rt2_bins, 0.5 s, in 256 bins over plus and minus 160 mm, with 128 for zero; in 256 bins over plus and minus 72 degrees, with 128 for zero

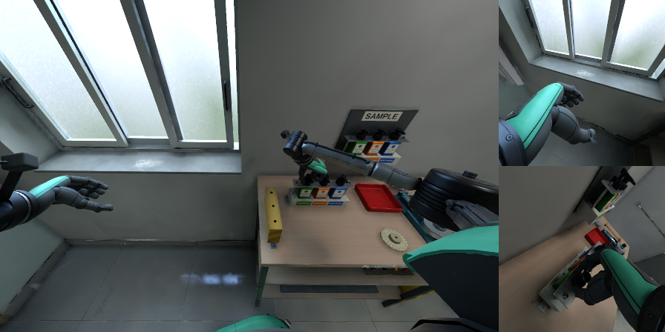R 479 -381 130, 0 1 -100, -2 -100 -1, 23, tips 13 28 124, 24 66 125, 6 66 124, -10 40 59, -21 40 53. L 467 254 253, 25 -51 -82, -91 -42 -1, 64, tips 15 -7 124, 21 -86 125, 4 -86 126, -12 -87 121, -28 -89 109. Base. Camera 103 -24 598, 72 -22 -65, -28 -96 1

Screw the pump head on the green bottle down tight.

0 128 128 128 128 128 85 233 132 131 128 128 128 128 128 126 128 127 129 126 127 129 126 128 128 128 128 128 128 85 128 128 128 128 128 128 128 128 128 128 128 128 128 128 128 128 128 128
